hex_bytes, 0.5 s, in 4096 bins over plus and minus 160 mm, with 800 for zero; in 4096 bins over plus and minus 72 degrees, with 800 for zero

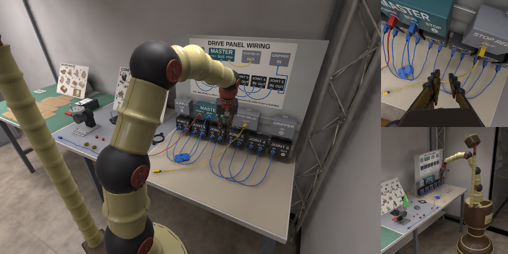R 153 532 802, 3 98 20, 99 -1 -11, 24. Base. Camera 736, -1 54 84, 100 3 0

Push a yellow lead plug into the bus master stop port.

6443219718A1800497D1D800800800
